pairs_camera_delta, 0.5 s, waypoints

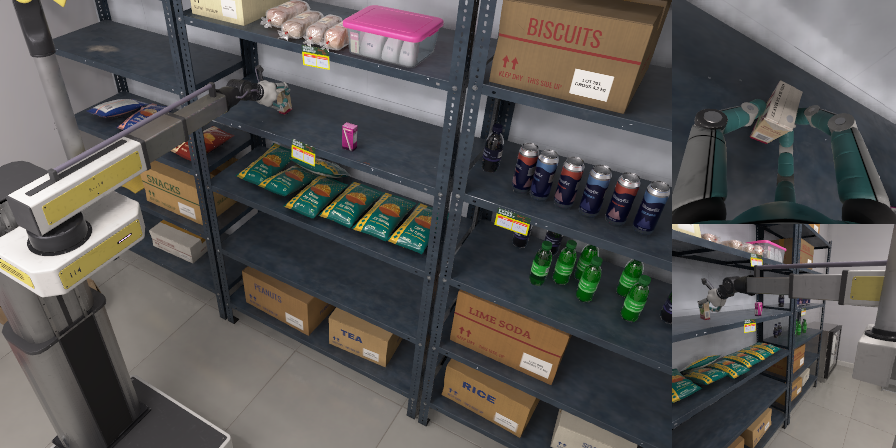R -198 -483 2188, 53 -10 84, 81 36 -46, 28, tips 0 -31 147, 12 11 143, -14 12 144. Camera 2312, 0 -78 -62

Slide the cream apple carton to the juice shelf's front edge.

position x=-42 y=+51 z=-46 rotation rx=-2.7 ry=-5.5 rz=-1.8 grip=-15 thumb thumb_x=+0 thumb_y=+13 thumb_z=-4 index index_x=-4 index_y=-6 index_z=-2 middle middle_x=+5 middle_y=-9 middle_z=-4
